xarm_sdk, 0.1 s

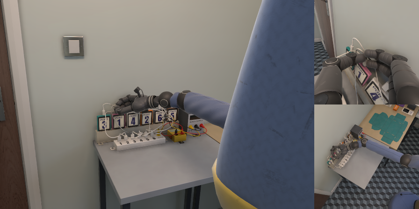R 1063 -386 173, 88 39 -28, 45 -86 22, 0, tips 0 -13 161, 15 3 158, -15 10 160. Base. Camera 48 349 602, 67 -67 -31, -70 -72 4
arm.set_servo_cartesian([1062.6, -385.7, 173.5, 141.8, -69.1, 64.0])
arm.set_gripper_position(0)
arm.move_thumb(0.0, -12.6, 160.8)
arm.move_index(15.2, 3.1, 157.7)
arm.move_middle(-15.2, 9.9, 160.1)
base.move(0.0, 0.0, 0.0)

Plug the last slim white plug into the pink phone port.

arm.set_servo_cartesian([1062.3, -384.9, 169.9, 142.6, -69.7, 63.5])
arm.move_thumb(0.0, -0.7, 152.3)
arm.move_index(15.2, 0.8, 156.4)
arm.move_middle(-15.2, 0.0, 156.0)
